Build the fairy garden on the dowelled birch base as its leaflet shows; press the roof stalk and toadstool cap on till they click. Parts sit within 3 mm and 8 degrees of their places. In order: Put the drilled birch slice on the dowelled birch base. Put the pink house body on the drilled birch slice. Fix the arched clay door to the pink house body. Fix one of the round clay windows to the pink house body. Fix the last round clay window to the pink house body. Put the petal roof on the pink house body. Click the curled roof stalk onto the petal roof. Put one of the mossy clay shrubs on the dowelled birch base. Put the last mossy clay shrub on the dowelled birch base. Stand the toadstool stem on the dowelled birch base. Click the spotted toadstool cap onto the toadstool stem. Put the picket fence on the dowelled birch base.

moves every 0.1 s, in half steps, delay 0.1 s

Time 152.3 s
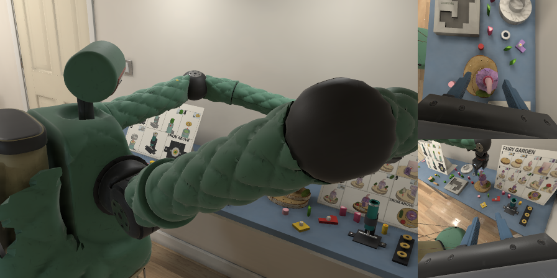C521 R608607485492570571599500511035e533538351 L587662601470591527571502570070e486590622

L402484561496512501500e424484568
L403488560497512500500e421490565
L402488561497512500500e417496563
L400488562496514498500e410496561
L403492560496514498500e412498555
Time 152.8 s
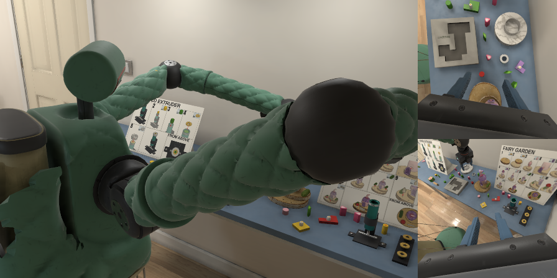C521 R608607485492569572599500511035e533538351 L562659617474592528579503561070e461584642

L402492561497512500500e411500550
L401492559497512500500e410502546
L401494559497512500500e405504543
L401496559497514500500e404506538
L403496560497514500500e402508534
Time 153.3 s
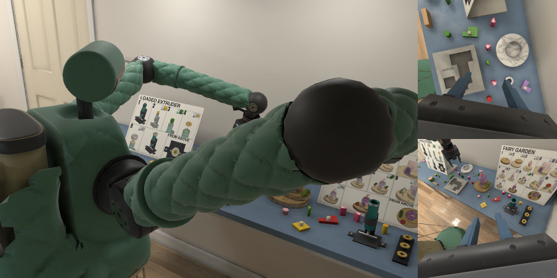C521 R608607485492569572599500511035e533538351 L536658632479594529586504551070e432582656

L403494560497512500500e400510531
L402496561497512500500e396512526
L404496557497514500500e399516521
L402498558497514500500e395516516
L403498560499512498500e396516511
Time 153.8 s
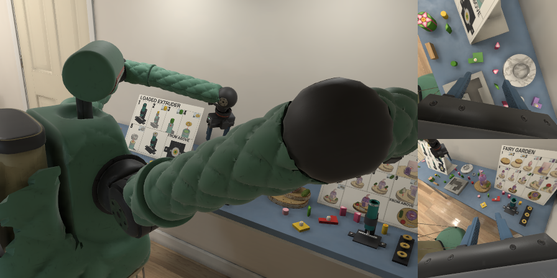C521 R608607485492569572599500511035e533538351 L510657648484594529592504539070e401584664

L405498558500512500500e397520507
L401498559498514501500e393522502
L401498559499514498500
L401500559499514498500
L404500557500514500500
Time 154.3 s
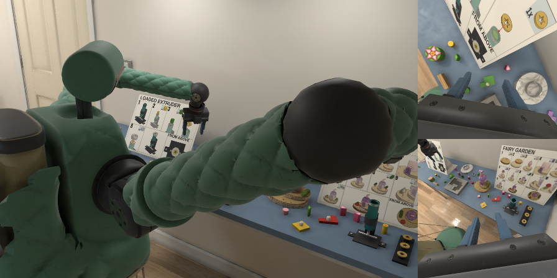C521 R608607485492569572599500511035e533539351 L484657663489595529596503527070e369590665

L403500560500512500500e401530483
L405502558499512498500e401528477
L402500558500514500500e400532473
L402500558500514500500e404536469
L401502559500514500500
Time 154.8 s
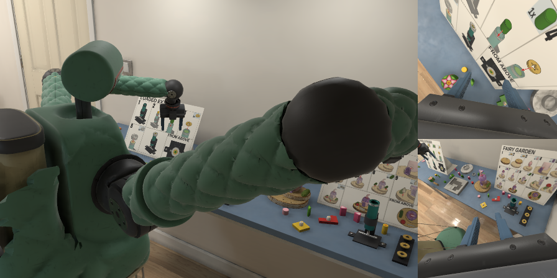C521 R608607485492569571599500511035e533539351 L458658679493595530599503514070e339599658

L401504559500514500500
L404502557500512500500
L404504557500512500500
L405506555500514500500
L404506557502514499500
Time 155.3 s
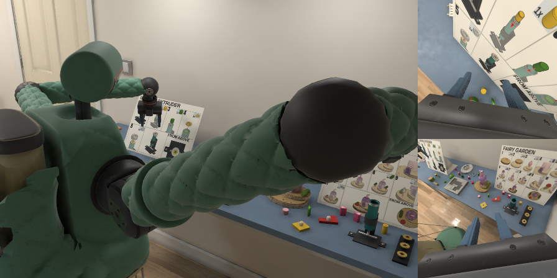C521 R608607486492570571599500511035e533539351 L432659694497595530600502502070e314611647

L402506555502514499500
L404508554502514499500
L405508555502512499500
L404510557502512499500e456532459
L404512554500514500500e462534462
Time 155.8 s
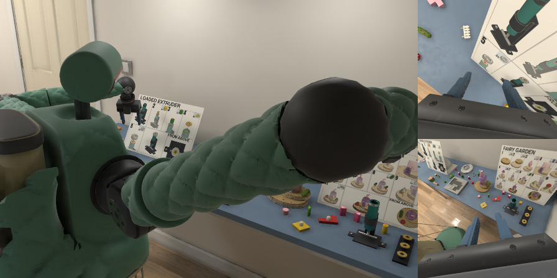C521 R608606486492570571599500511035e534539351 L406662709503595530599501489070e296621633

L404516554503514500500e465532462
L403520552503514500500
L405522553502514499500
L407526551502512499500
L407532548503512500500e479520473
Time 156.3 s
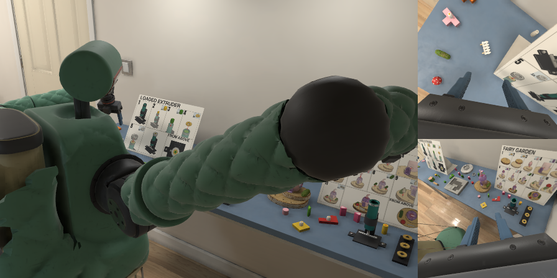C521 R608606486492570571599500511035e534539351 L378669725508595530597500475070e284629620

L410538546503514500500e482520476
L412542545503514500500e486514481
L409544544503512500500e488510484
L413542543504512499500e491510487
L417544542504512499500e495510491
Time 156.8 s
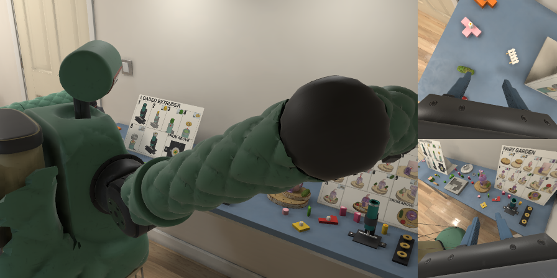C521 R608606486492570571599500511035e534539351 L356680737512594531593500464070e281633615

L434542533503510500500
L455536521502508499500
L475530508
L493520501
L500508497501500502500
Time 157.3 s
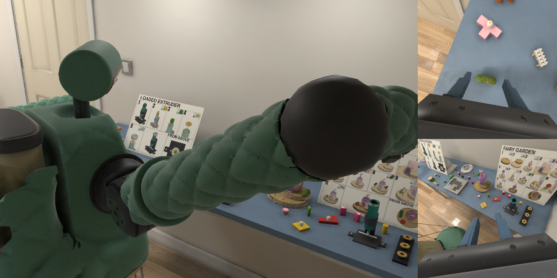C521 R608607486492570571599500511035e534539351 L343691743515594531590500457070e279635613

hold
hold
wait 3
L505494496
hold
hold
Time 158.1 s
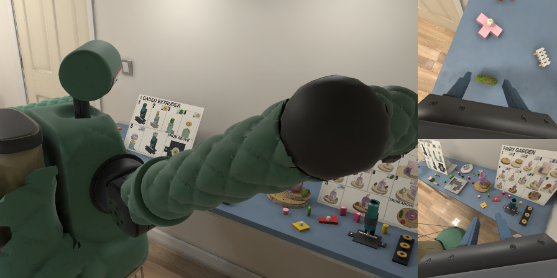C521 R608606486492570571599500511035e534539351 L343692743514594531590500457070e279634613

hold
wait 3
L500500497500504500500
L499508498500506500500
L499516498500506500500
L499520496e504506505
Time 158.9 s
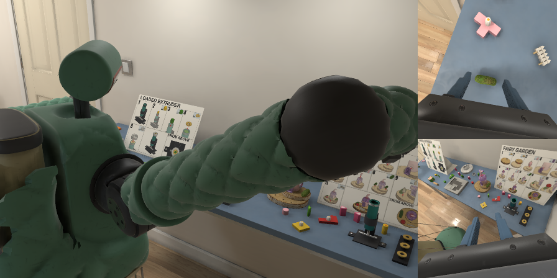C521 R608607486492570571599500511035e534539351 L344694743515594531589500455070e280634613

L499520496500502500500
L499518498
L500516497
L500514497
hold
